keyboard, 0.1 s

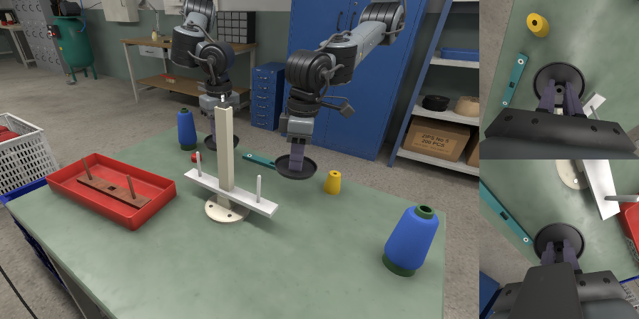R -53 318 636, 0 100 0, -82 0 -57, 19. L 130 319 507, 0 100 0, -27 0 -96, 19. Base. Camera 1171, 0 52 85, 100 1 0

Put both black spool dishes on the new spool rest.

R> a6 r17 s12 x19 L> a10 r16 s9 x19
